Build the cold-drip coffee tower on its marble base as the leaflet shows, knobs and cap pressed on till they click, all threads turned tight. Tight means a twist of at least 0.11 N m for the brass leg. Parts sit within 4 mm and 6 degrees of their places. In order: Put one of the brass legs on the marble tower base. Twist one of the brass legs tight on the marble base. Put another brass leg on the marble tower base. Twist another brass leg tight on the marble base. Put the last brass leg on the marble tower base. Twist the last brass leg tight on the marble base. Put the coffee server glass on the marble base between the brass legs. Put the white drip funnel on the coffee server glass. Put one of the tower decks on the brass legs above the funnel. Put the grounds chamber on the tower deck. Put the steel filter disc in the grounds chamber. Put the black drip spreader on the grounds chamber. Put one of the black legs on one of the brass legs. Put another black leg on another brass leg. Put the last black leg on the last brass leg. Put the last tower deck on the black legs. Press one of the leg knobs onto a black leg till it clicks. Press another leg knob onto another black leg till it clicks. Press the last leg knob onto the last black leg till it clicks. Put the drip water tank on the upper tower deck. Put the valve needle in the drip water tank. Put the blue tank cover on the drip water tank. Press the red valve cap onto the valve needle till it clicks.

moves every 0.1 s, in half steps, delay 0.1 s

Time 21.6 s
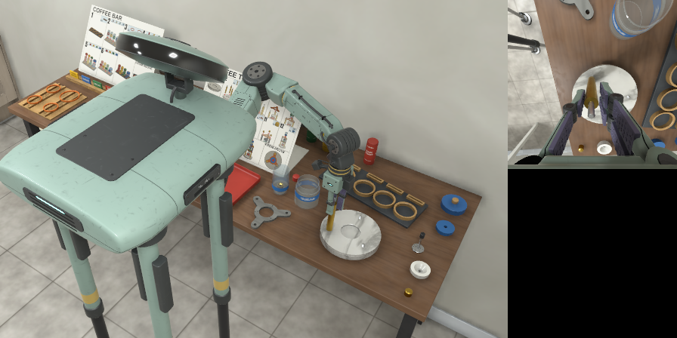C541 R567781526500600500544500590024e511717597

R500500500500378500500
R500500500498382499500e498498499
R500500500500378500500e499502502
R500500500500380500500
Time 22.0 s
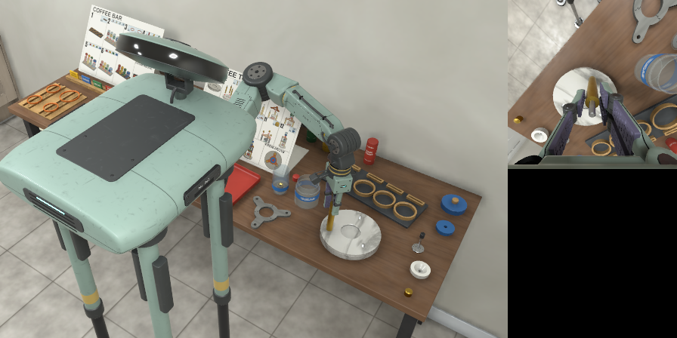C541 R567781526500600500468500595024e511717597

R502500501500378500500e502502501
R500500500500378500500
R500500500498396499488
R500500500500482500500
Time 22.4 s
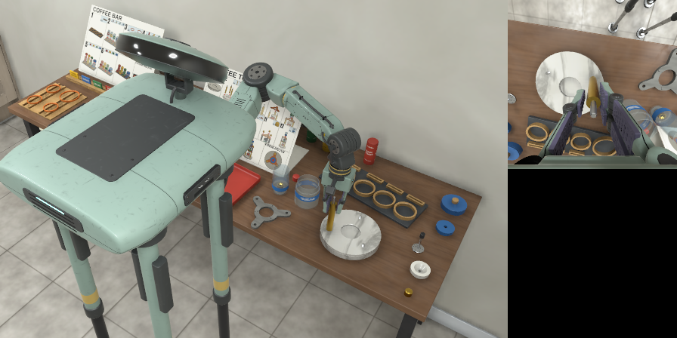C541 R567781526500600500406500533024e511716596

R500500500500568500500
R502500501500612500500e509538510
R502500501500620500500
R502500501501620498500
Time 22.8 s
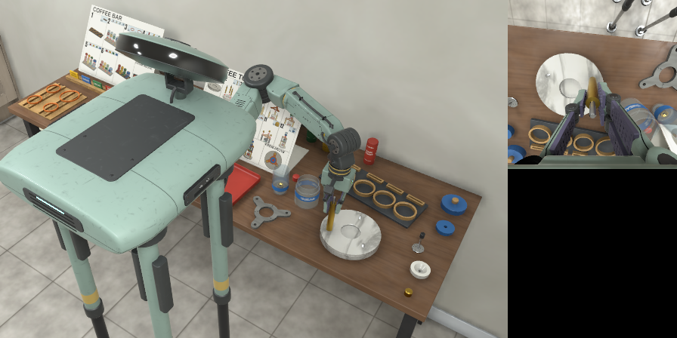C541 R567781526500600500418500557019e512720597

R502500501501622498493e509538505
R502500501500620500504
R502500501500620500500e509536503
R502500501501622498500
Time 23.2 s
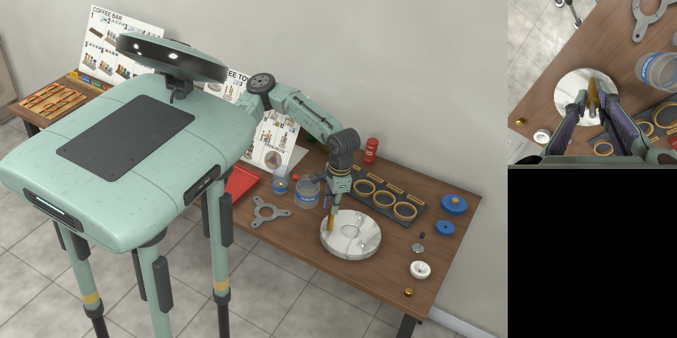C541 R567781526500600500503500600018e515730599

R502500501501622498500e508530501
R501500503501620498500e504524501
R501500503500620500500e498494499
R501500503500620500500e498494499
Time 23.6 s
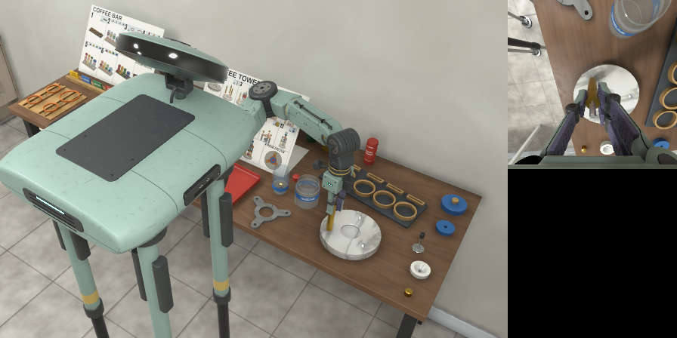C541 R567781526500600500573500568018e516735599

R502500501501622498500e502510501
R504500501501624498500e501494498
R504500501501622498500e497494501
R503500503501622498500
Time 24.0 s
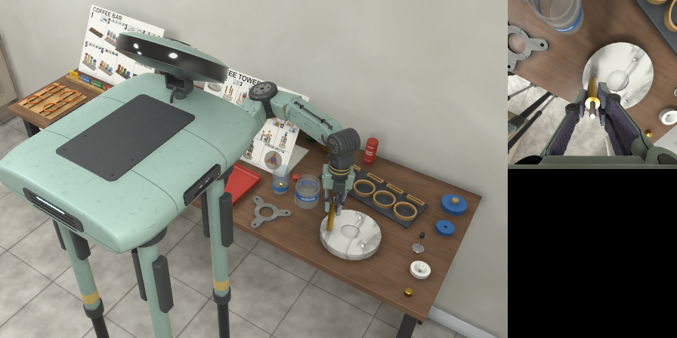C541 R567781526500600499599500486018e515734599

R504500501501622498500e501496498
R504500501501620498500e496484501
R504500501501620498500
R504500501501618498500e500500500
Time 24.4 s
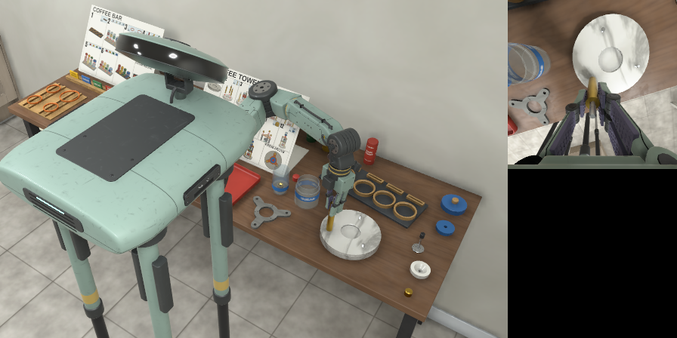C541 R567781526500600500541500409018e516735599

R504500501501620498500e496486501
R504500501501622498500
R504500501501614498500e507522498
R504500501501574498500
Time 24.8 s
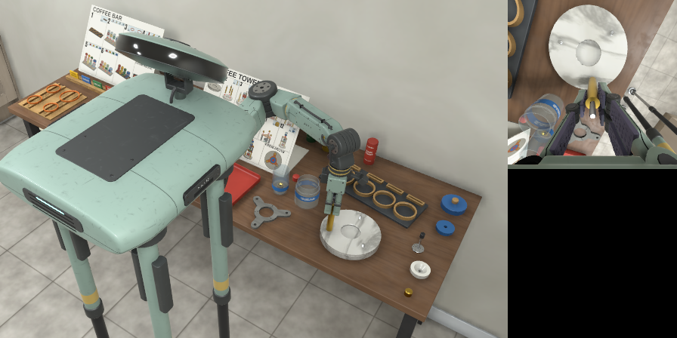C541 R567781526500600500466500406018e516735599

hold
R502500501500504500500
hold
hold
R502500501501452498510
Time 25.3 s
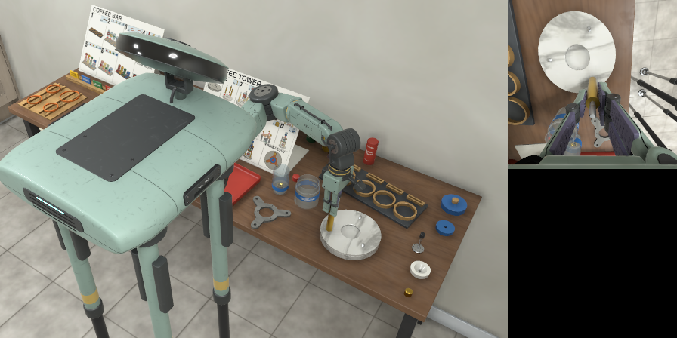C541 R567781526500600500438500422018e516737599

R502500501500402500506e494474500
R502500501498380499500
R500500500498380499500e487466502
R500500500500380500500
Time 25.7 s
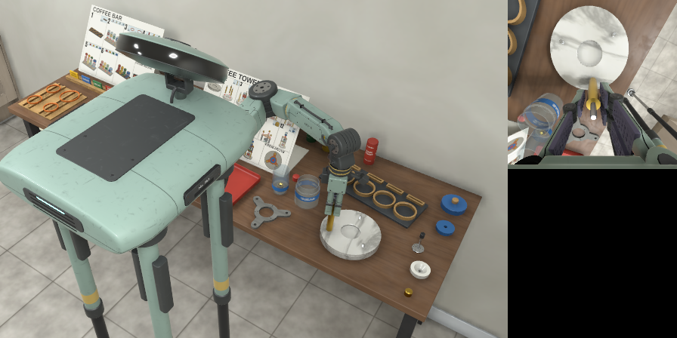C541 R567781526500600500491500400024e515733599

R500500500500380500500e491462497
R500500500500382500500
R500500500498382499500e489464496
R500498500498378499500
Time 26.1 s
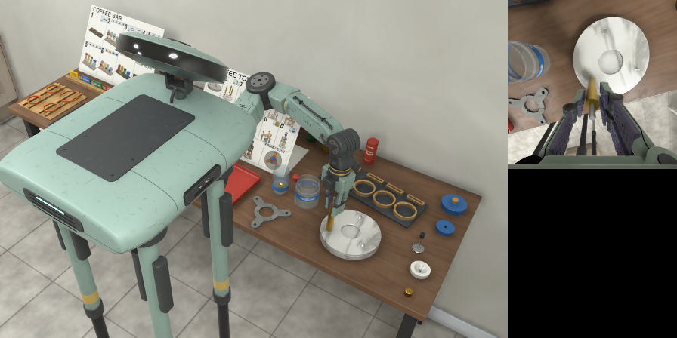C541 R567781526500600500579500438024e512724598

R498498499500380500500e488456492
R500500500499382502500
R500500500498378499500e497490497
R500500500498380499500
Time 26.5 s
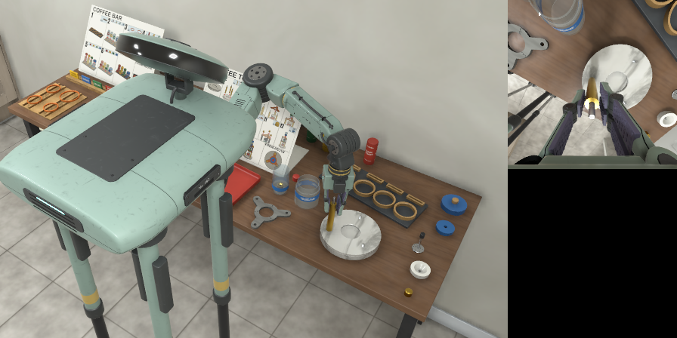C541 R567781526500600500599500512024e511717597

R500500500500380500500e502502501
R500500500500382500500
R501500498498382499500e500502500
R500500500498380499500e500502500
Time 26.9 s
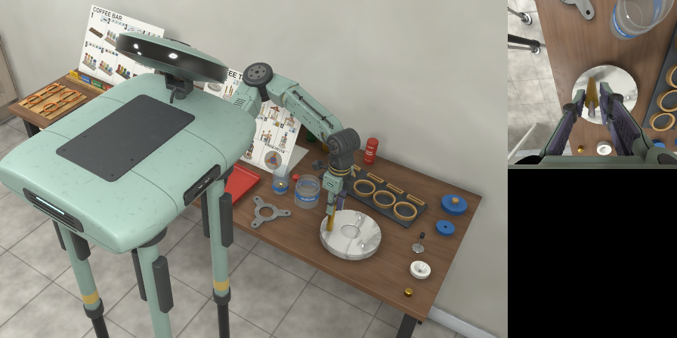C541 R567781526501600500553499585024e511717597

R500500500500380500500e504508501
R500500500499380502500e502504501
R500500500498378499500e498496499
R502500501500378500500e499500502
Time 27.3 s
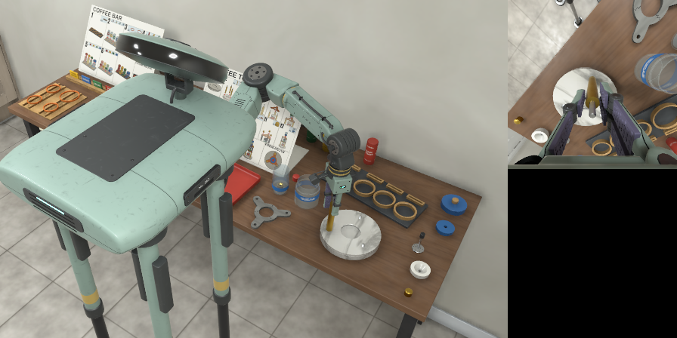C541 R567781526500600500457500590024e511717597

R500500500500380500500
R500500500498380499500e499504502
R500500500498398499488
R500502500500478500500
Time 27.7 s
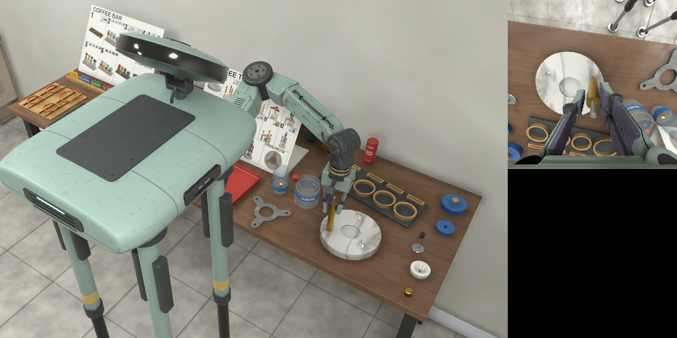C541 R567781526501600500406501534024e511717597

R500500500502568501500
R502500501500614500500
R502500501500622500500e510544508
R502500501501620498493
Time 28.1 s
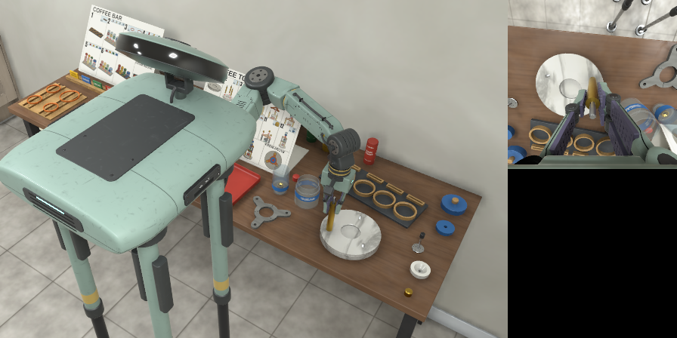C541 R567781526500600500425500566019e513724598

R502500501501620498504e509536503
R502500501500620500500
R502500501500622500500e510534501
R502500501501620498500
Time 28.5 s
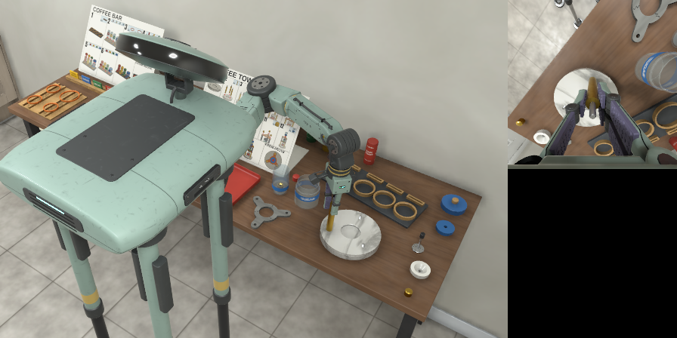C541 R567781526500600500493500600018e514731599

R502500501501622498500e506526500
R502500501501622498500e498494499
R502500501500622500500e498490499
R502500501501618498500
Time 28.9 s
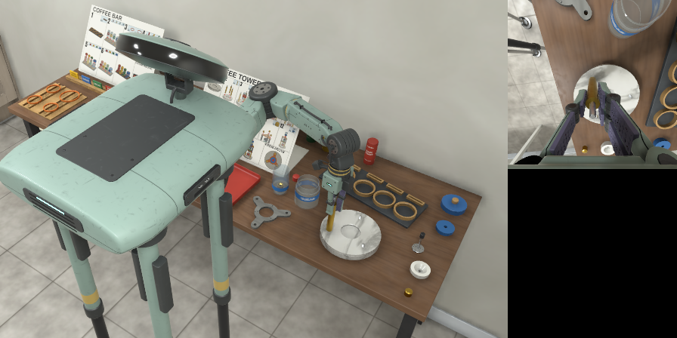C541 R567781526500600500580500559018e515734599

R502500501501620498500e501498498
R504500501501618498500e499486497
R504500501501618498500
R504500501501622498500e501498498
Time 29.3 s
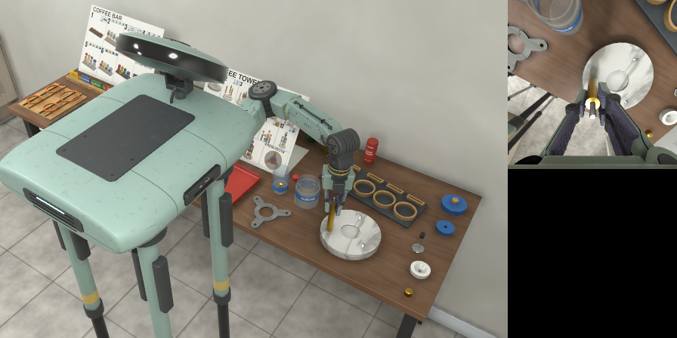C541 R567781526500600500597500475018e516736599

R502500501501622498500e496488501
R502500501501622498500
R502500501501622498500e501498498
R502500501500620500500e499486497
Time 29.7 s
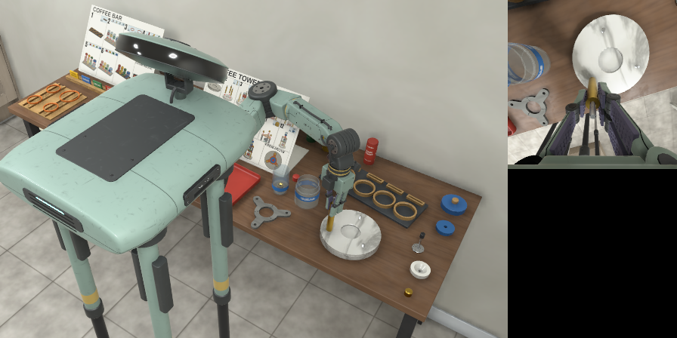C541 R567781526500600500541500409018e515735599

R502500501500622500500
R502500501501620498500e507522498
R502500501501612498500
R502500501501570498500
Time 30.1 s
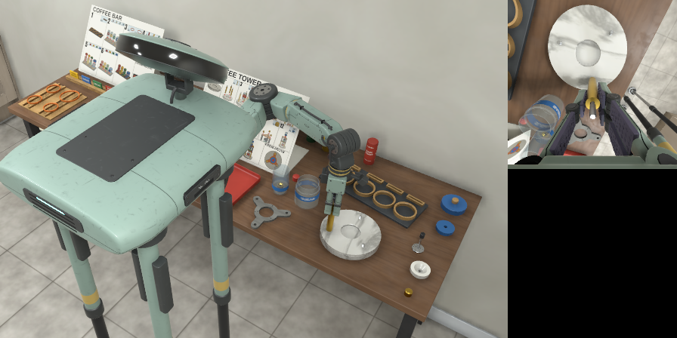C541 R567781526500600500456500410018e516738599

R502500501500528500500
hold
hold
R502500501500448500510e496482501
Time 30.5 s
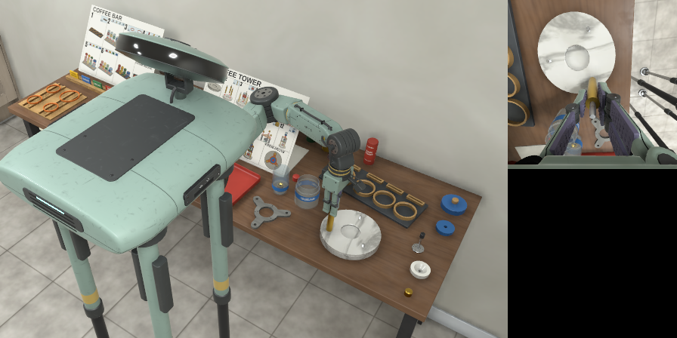C541 R567781526500600500437500423018e517740599

R502500501500398500506
R502500501500382500500e491468501
R500500500500380500500
R500500500500378500500e489462501
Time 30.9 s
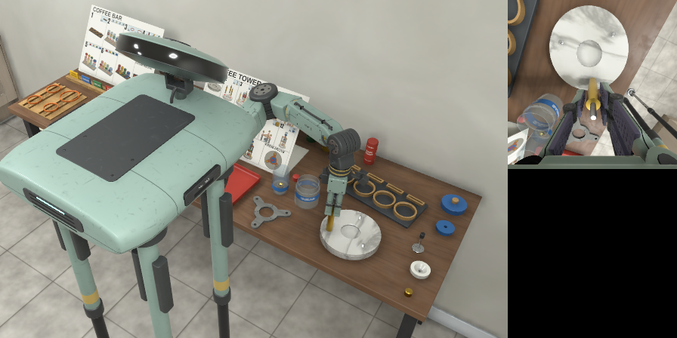C541 R567781526500600500501500400025e515733599

R498500499500378500500
R498500499500380500500e488460498
R500500500498382499500
R500498500498380499500e489464496
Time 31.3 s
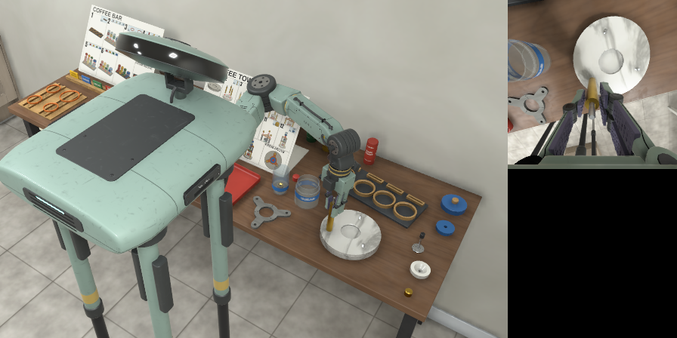C541 R567781526500600500572500430024e514727598

R500498500500382500500
R500500500500382500500e490458492
R500500500498380499500
R500500500498380499500e494490498
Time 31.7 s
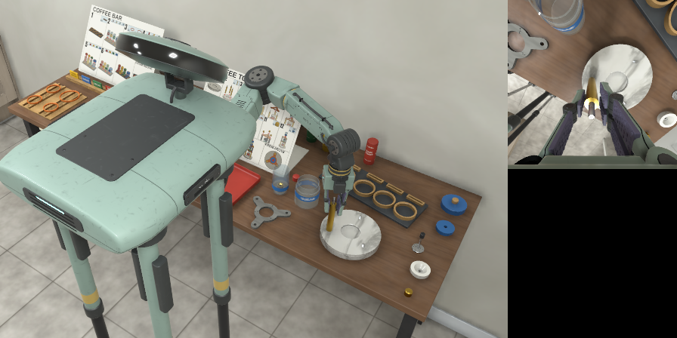C541 R567781526501600500598499522024e511717597

R500500500498378499500
R500500500499382502500e504508501
R500500500499382502500
R500502500500382500500e502504501
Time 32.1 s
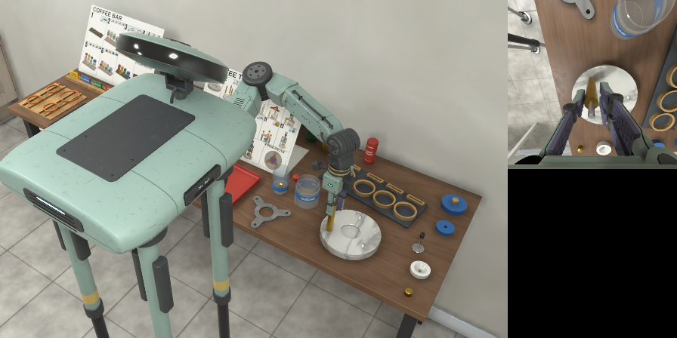C541 R567781526500600500552500585024e511717597

R500500500500380500500
R500500500498378499500e501500498
R500498500500380500500e501506503
R500500500500380500500
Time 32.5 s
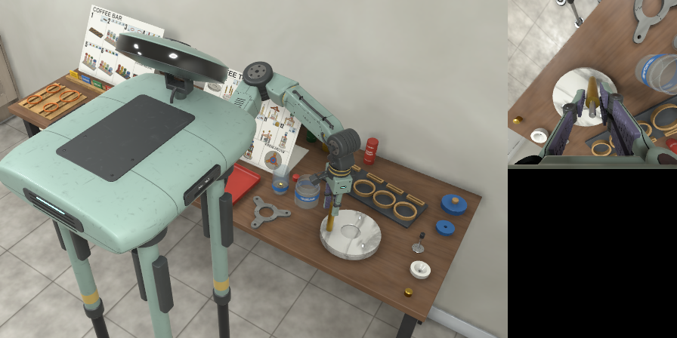C541 R567781526500600500457500590024e511717597

R500500500500380500500e499502502
R500500500498378499500
R500500500498398499488e496494499
R500500500500478500500
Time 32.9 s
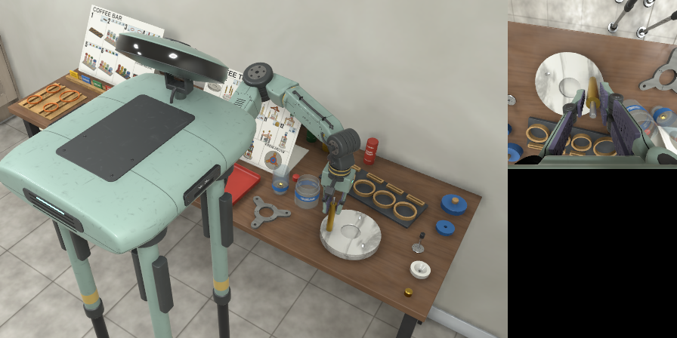C541 R567781526501600500406501534024e511716597

R502500501500568500500
R502500501500612500500
R502500501501622498500e513542504
R502500501501620498493
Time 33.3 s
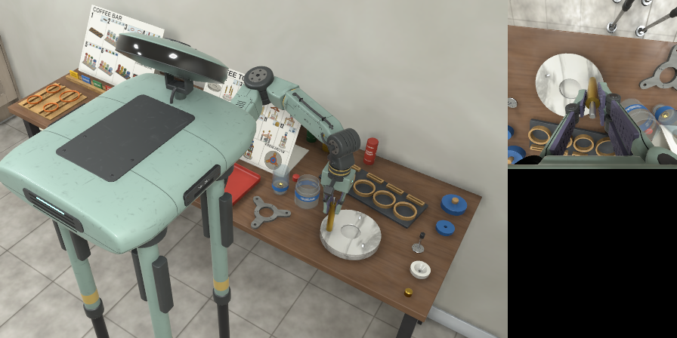C541 R567781526500600500418500557019e512722598

R502500501501624498504e512538502
R502500501500620500500
R502500501501622498500e508530501
R502500501501620498500
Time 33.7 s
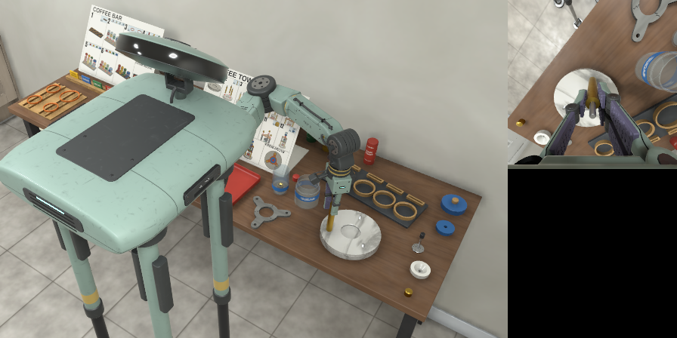C541 R567781526500600500504500600018e515732599

R502500501501622498500
R502500501500620500500e500500500
R502500501500620500500e495488503
R502500501501618498500
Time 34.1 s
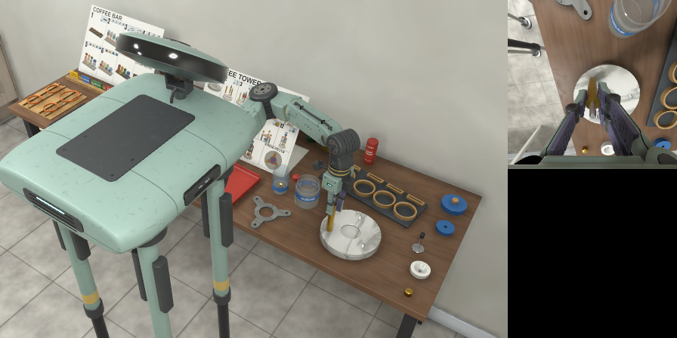C541 R567781526500600500581500559018e515734599

R502500501501620498500e500500500
R502500501501618498500e496488501
R502500501501620498500e500504500
R504500501501620498500e500502500
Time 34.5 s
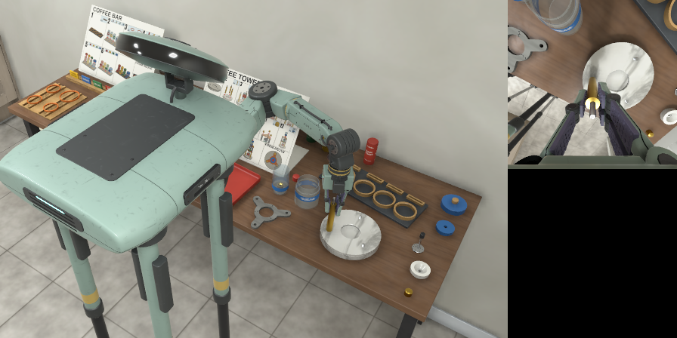C541 R567781526500600500597500475018e515735599

R504500501501620498500e498492499
R502500501501620498500e501498498
R502500501501618498500
R502500501500620500500e497494501
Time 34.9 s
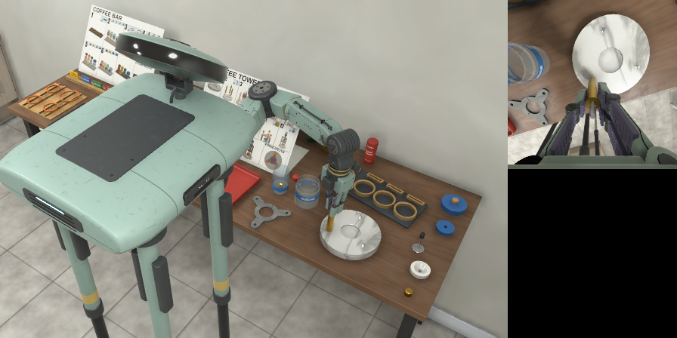C541 R567782526500600500541500409018e516736599

R502500501500620500500e498490499
R502500501501620498500e503508499
R502500501501614498500
R502500501501568498500
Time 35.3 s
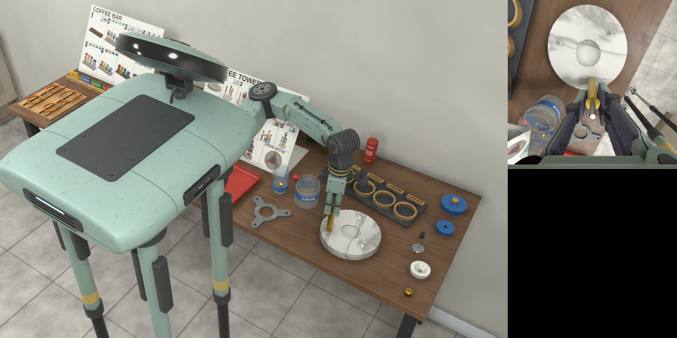C541 R567782526500600500464500407018e516736599

R502500501500526500500
hold
hold
R502500501501450498510e496484501
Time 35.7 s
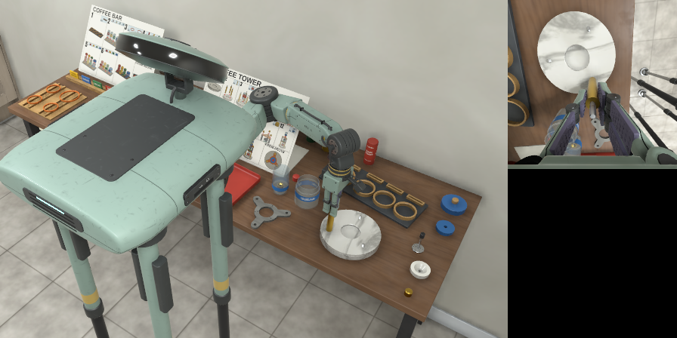C541 R567782526500600500437500422018e516739599

R502500501500400500506e494468498
R502500501500378500500
R500500500500376500500e492466499
R498500499500380500500
